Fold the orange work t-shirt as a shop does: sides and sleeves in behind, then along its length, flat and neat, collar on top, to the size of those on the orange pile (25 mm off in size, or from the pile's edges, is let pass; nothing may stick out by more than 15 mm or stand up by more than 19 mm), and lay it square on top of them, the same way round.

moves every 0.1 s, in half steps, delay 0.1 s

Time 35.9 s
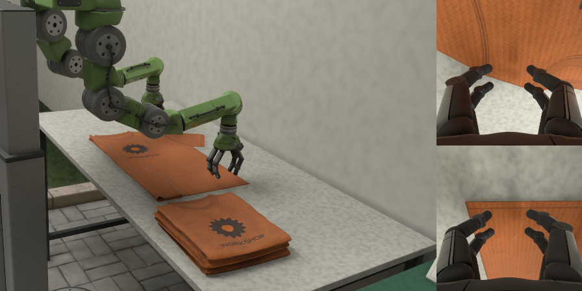C519 R521678682500600500416500446058t518463646i518537647m482537647r482463647e457621639 L442678807500600500416500446058t519537646i518463646m482463646r482537647e397611744

R499520498 L500520497
R497522497 L500522497
R499522498 L499522498
R499522498 L497522497
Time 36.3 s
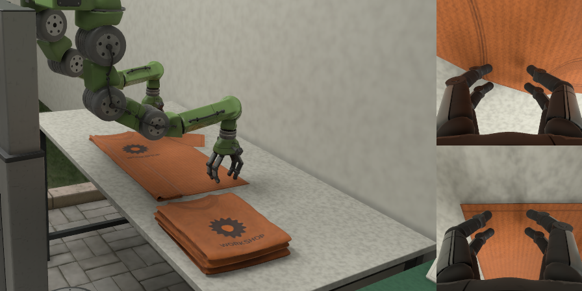C519 R521683682500600500416500446058t518463646i518537647m482537647r482463647e457622639 L442683807500600500416500446058t519537646i518463646m482463646r482537647e397612744

R499520498 L497520497
R499516498 L499514498
R499512498 L499510498
R499508498 L499506498
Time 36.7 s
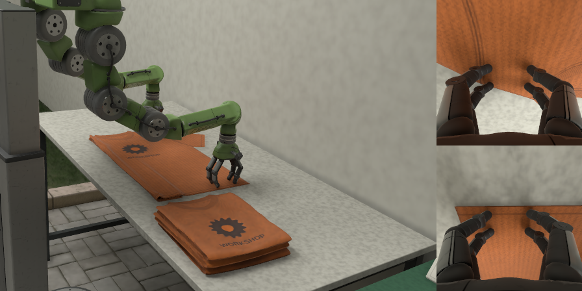C519 R521686682500600500416500446058t518463646i518537647m482537647r482463647e457623639 L442687807500600500416500446058t519537646i518463646m482463646r482537647e397612744

R499504498 L499504498
hold
R499504498
hold
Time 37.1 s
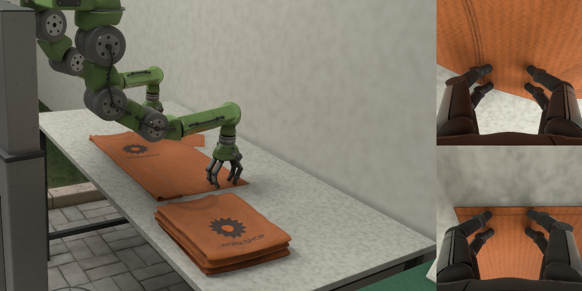C519 R521687682500600500416500446058t518463646i518537646m482537647r482463647e457624639 L442687807500600500416500446058t519537646i518463646m482463646r482537646e397612745

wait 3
R495502497t500503500i500497500m500497500r500503500 L495502494t500497500i500503500m500503500r500497500
R492502494t500505500i500495500m500495500r500505500 L492502494t500495500i500505500m500505500r500495500
R491504492m500495500 L491502492r500495500
R489504493t500505500i500495500m500495500r500505500 L491502492t500495500i500505500m500505500r500495500
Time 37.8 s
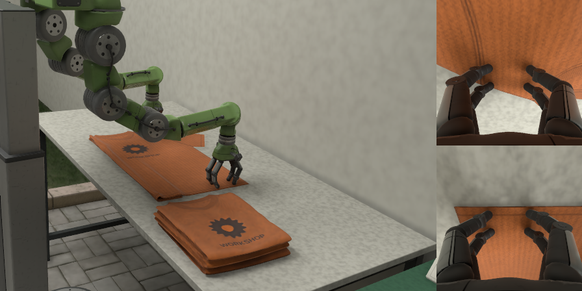C519 R520687682500600501416500446052t518466646i518534646m482534646r482465647e456624638 L441687806500600500416500446053t519534646i518465646m482465646r482534646e397613744

R489502493t500505500i500495500m500495500r500505500 L491502492t500495500i500505500m500505500r500495500
R491502492t500505500i500496500m500495500r500505500 L491502492t500495500r500495500
R492504494t500505500i500496500m500495500r500505500 L492502494t500496500i500505500m500505500r500496500
R492504494t500505500i500496500m500496500r500505500 L492502494t500496500i500505500m500505500r500496500
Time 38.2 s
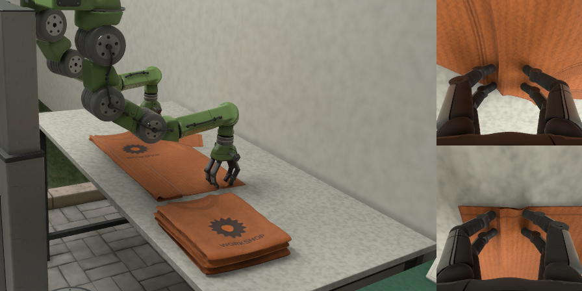C519 R519687681500600501416500446042t518471646i518529646m482529646r482469647e455625637 L440687805500600500416500446044t519529646i518469646m482470646r482529646e396614743

R492502494t500505500i500496500m500496500r500505500 L491502492t500496500r500496500
R492502494t500505500i500496500m500496500r500505500 L491502492t500496500i500504500m500504500r500496500
R492504494t500505500i500496500m500496500r500505500 L491502495t500496500i500504500m500504500r500496500
R491502492t500505500m500496500r500505500 L491502495t500496500i500504500m500504500r500496500
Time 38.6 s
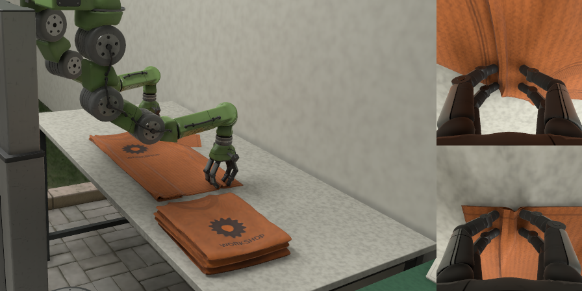C519 R518687680500600501416501446031t518477646i518524646m482524646r482475647e453625637 L439687804500600500416500446034t519523646i518474646m482475646r482523646e394616741

R491502492t500504500i500497501m500496501r500505500 L492502494t500496500i500504500m500504500
R492502494t500504500i500497501m500496501r500505500 L492502494t500496501i500504501m500504501r500497501
R493504495t500504500i500497500m500496500r500505500 L492502494t500496501i500504501m500504501r500497501
R493504495t500504500i500496500m500495500r500505500 L492502494t500496500i500505500m500505500r500497500
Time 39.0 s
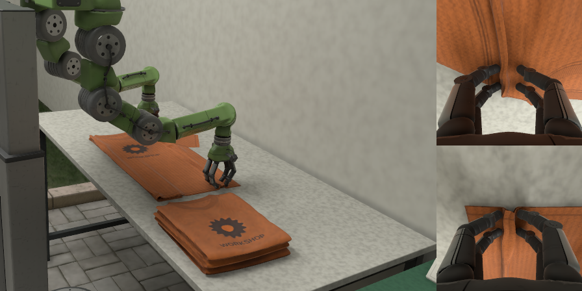C519 R517687679500600501416501446021t518482646i518520646m482519647r482480647e452626636 L437687804500600500416500446025t519518647i518477647m482479647r482519646e393617740

R492504494t500504500i500496500m500495500r500505500 L492502494t500495500i500506500m500506500r500496500
R492504494t500504500r500505500 L492504494t500495500i500506500m500506500r500495500
R493502495t500504500i500496500m500495500r500505500 L492502494t500495500i500505500m500505500
R493502495t500504500i500496500m500495500r500505500 Lt500495500i500505500m500506500r500496500
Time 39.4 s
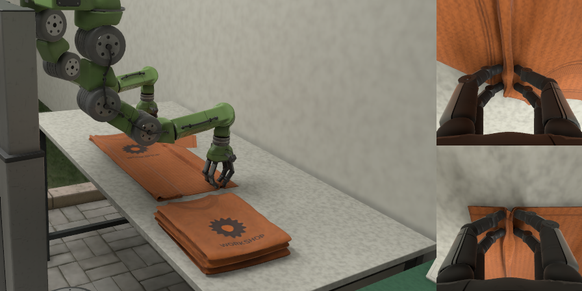C519 R516687679500600501416501446013t518487646i518516646m482514647r482485646e451626635 L436687803500600500416500446015t519513647i518482647m482484647r482515646e393617740

Rt500504500m500495500r500505500 Lt500495500i500506500m500506500r500496500
Rt500504500i500496500m500495500r500505500 Lt500495500m500506500r500496500
Rt500504500i500496500m500494500r500506500 Lt500495500i500506500m500506500r500496500
Rt500505500i500496500r500506499 L497504497t500494500i500506500m500506500r500495500
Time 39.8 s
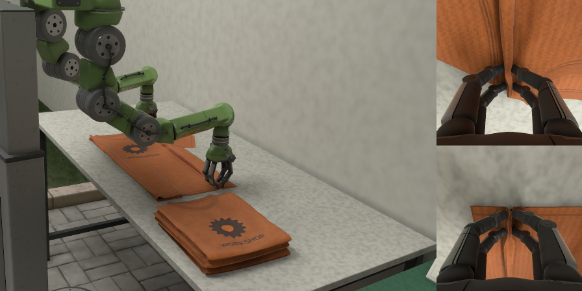C519 R515687678500600501416501446006t518491647i518513646m482511647r482488647e451626635 L436687803500600500416500446004t519508647i518487647m482490647r482511647e392618739

Rt500505500i500495500m500493499r500507499 Lt500494499i500507499m500507499r500495500
Rt500506500i500494500m500497499r500503499 Lt500498499i500503499m500508499r500494500
Rt500503499i500493499 Lm500504498r500493499
Rt500507497i500491497m500490496r500510496 Lt500496498i500505498m500505498r500496498
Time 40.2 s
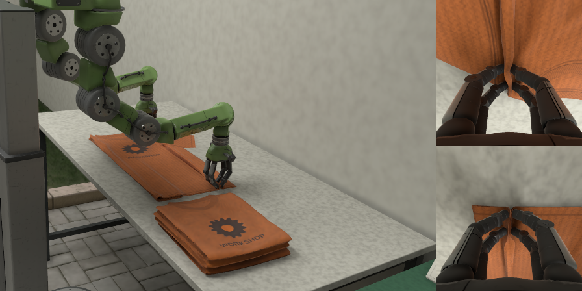C519 R515686678500600501416501446003t518492648i518512648m482509648r482488648e451626635 L436687803500600500416500446003t519507648i518488648m482491648r482510648e392618739

Rt500517491i500477488m500475488r500525488 Lt500486494i500519492m500519491r500483491
Rt500526485i500465479m500464478r500536478e500500500 Lt500477488i500531483m500532481r500470482e500512500
Rt500529482i500462475m500462474r500540474 Lt500472482i500540474m500540472r500462474
L495502497m500539473
R497500497 L495498497r500463475
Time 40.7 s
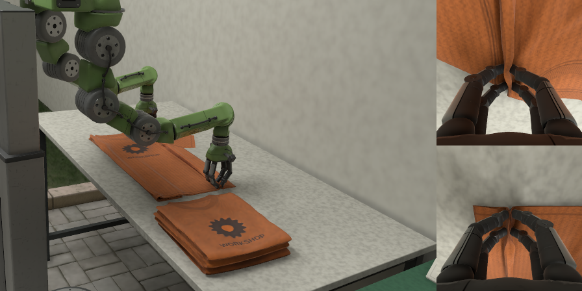C519 R515687678500600501416501446001t518494647i518511647m482507647r482490648e451626635 L436687803500600500416500446001t519505647i518488648m482492648r482509647e392619739

R495492497500500500500 L495490497500500500500t500473483
R493484495 L493482495502500499500
R491476492500500497500 L492474494502500496500
R491468489502500496500 L489468493
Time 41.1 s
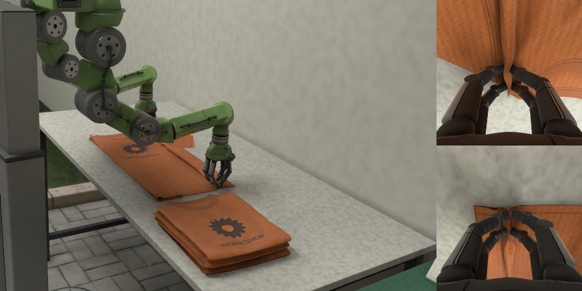C519 R514685678500600500416501446001t518494647i518511647m482507647r482490648e449626634 L435685802501600501416501446001t519505647i518488648m482492648r482509647e390620737

R487462490503500497500 L487462490502500496500
R486458489502500496500 L484458490503500495500
R481456487503500495500 L480456488505500493500
R479456484503500495500 L477454485505500493500
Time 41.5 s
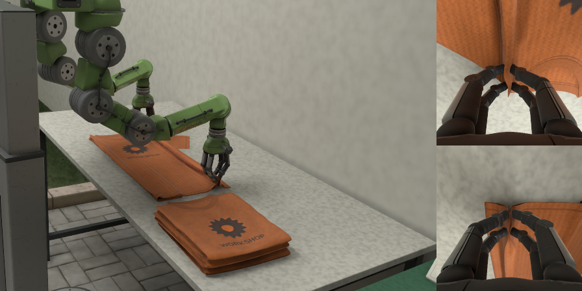C519 R512677676504600502416504446001t518494647i518511647m482507647r482490648e445625631 L432677801504600503416505446001t519505647i518488648m482492648r482509647e387622734

R475456482505500493500 L473454483505500493500
R474456480505500493500 L472456482504500492500
R471458480505500493500 L471458480505500491500
R471458480505500493500 L469458481505500491500
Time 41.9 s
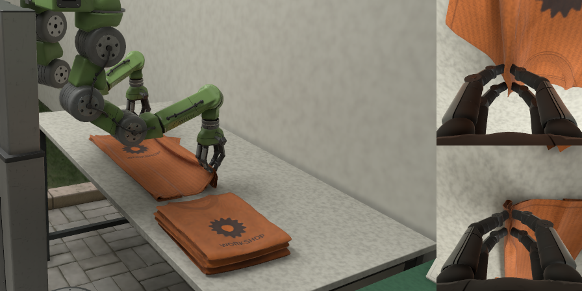C519 R507667672509599506416511446001t518494647i518510647m482507647r482490648e438624626 L427667798510599507416512446001t519505647i518488648m482492648r482509647e381623728

R469460478504500492500 L468458480505500491500
R468460477504500492500 L467460478505500491500
R467462478505500493500 L467462478505500493500
R468464477505500493500 L467462478505500493500
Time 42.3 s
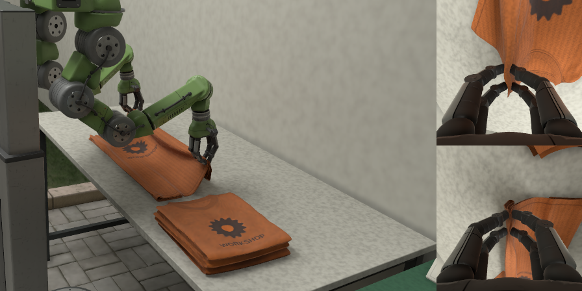C519 R500659668515598510417518447001t518494647i518510647m482507647r482490648e430624621 L421659793517598511418521447001t519505647i518488648m482492648r482509647e376624722

R468466477505500493500 L467464478505500491500
R465466477503500495500 L465466477505500491500
R465466477503500495500 L465466477504500492500
R464468475505500493500 L465466477505500493500
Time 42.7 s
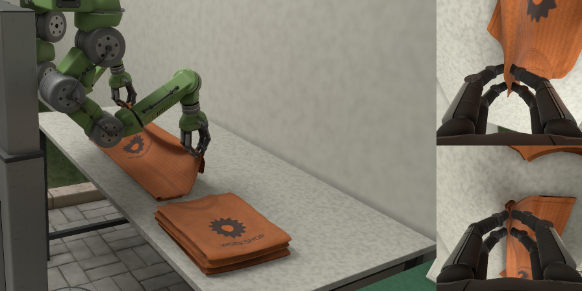C519 R494651664520597513418524447000t518494647i518510647m482507647r482490648e422622616 L414651789523596515419528448001t519505647i518488648m482491648r482509647e370625716

R464468475505500493500 L463468476505500493500
R461470475503500495500 L461470475505500493500
R461470475503500495500 L461470475504500492500
R463470474503500495500 L461470475504500492500
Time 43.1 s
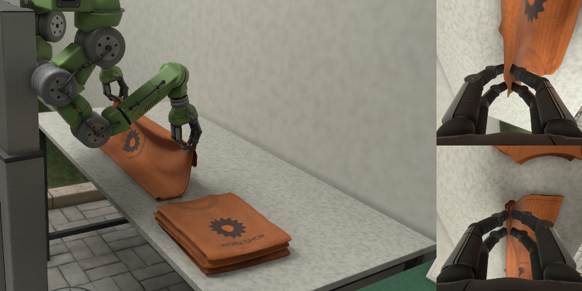C519 R486645659525596516420529448000t518494647i518510647m482507647r482490648e414621610 L406645784528594519421534449001t519505647i518488648m482491648r482509647e366624709

R463470474503500495500 L461468475503500495500
R461472475503500495500 L464470475503500495500
R461472475503500495500 L464470475503500495500
R463470474503500495500 L461470475505500493500
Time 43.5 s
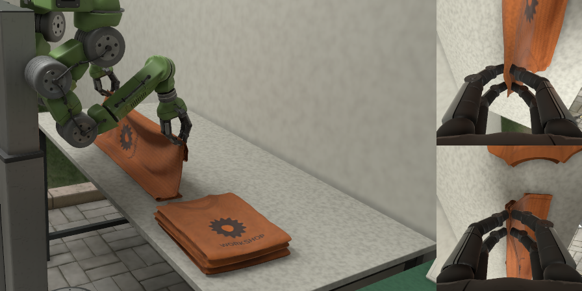C519 R478638654529594519421535449000t518494647i518510647m482507647r482490648e405620604 L399638779533592521423539450001t519505647i518488648m482491648r482509647e363622703

R464472475502500496500 L461472475505500493500
R499500498500500500500 L499498498500500500500
hold
hold
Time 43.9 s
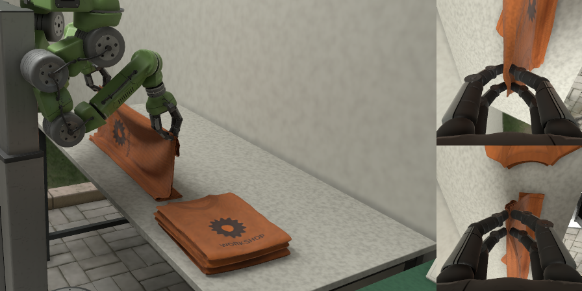C519 R475636651531593520422537450000t518494647i518510647m482507647r482490648e403619603 L395635777535591523423542451001t519505647i518488648m482491648r482509647e362622701

hold
hold
L497498497
hold
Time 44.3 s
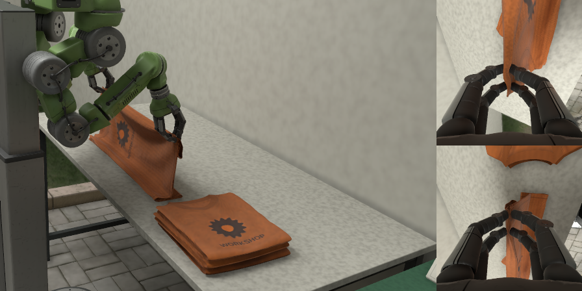C519 R476636652530593520422536449000t518494647i518510647m482507647r482490648e403619603 L396636778534591523423541451001t519505647i518488648m482491648r482509647e362622701

hold
hold
hold
hold
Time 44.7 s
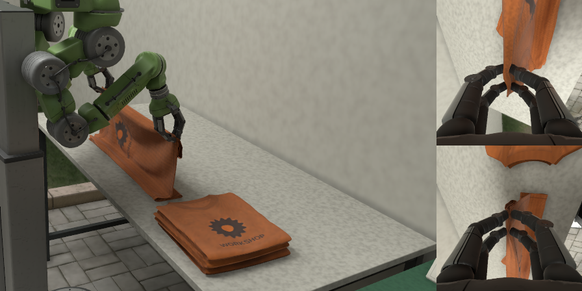C519 R475636652531593520422536449000t518494647i518510647m482507647r482490648e403619603 L396636777534591523423541451001t519505647i518488648m482491648r482509647e362622701

hold
R502498499
R504498502 L504498502 B498500500
R507500505 L508498506 B495500500
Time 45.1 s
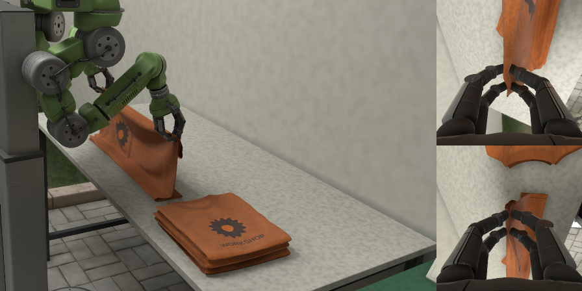C519 R476636652531593520422536449000t518494647i518510647m482507647r482490648e403619603 L396636777534591523423541451001t519505647i518488648m482491648r482509647e362622701

R511500507 L512500508 B492500500
R513498510 L512498508 B490500500
R516498513 L514498511 B488500500
R520498515 L520498515 B487500500
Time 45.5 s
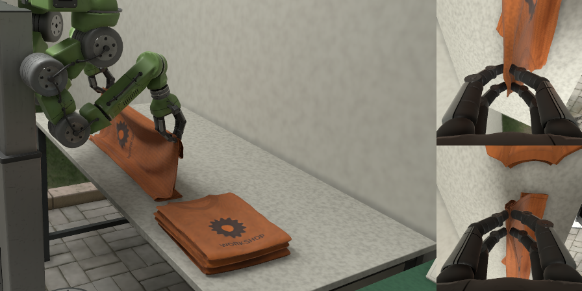C519 R476636652530593519422536449000t518494647i518510647m482507647r482490648e404619603 L396636778534591523423541451001t519505647i518488648m482491648r482509647e360622701

R523498515 L522498518 B485500500
R524498517 L522498518 B485500500
R522498518 L522498518 B484500500
R521498516 L521498516 B485500500
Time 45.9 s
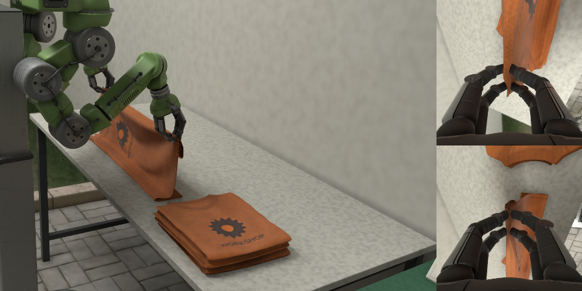C519 R476636652530593519422536449000t518494647i518510647m482507647r482490648e404620602 L396636778534591522423541451001t519505647i518488648m482491648r482509647e357621702

R520498515 L520498515 B486500500
R519498513 L519498513 B488500500
R517500512 L517498512 B489500500
R513500510 L513500510 B492500499
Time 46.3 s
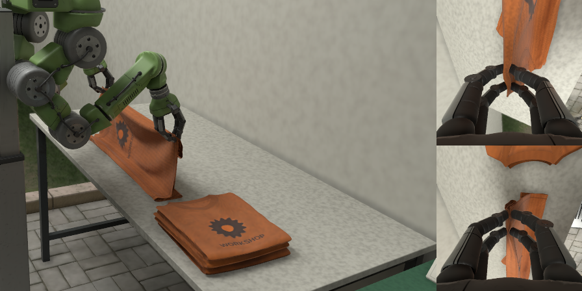C519 R475636652530593520422536449000t518494647i518510647m482507647r482490648e405620602 L396636778534591523423541451001t519505647i518488648m482491648r482509647e354621702

R508498506 L507498505 B494500499
R504500502 L504498502
hold
hold
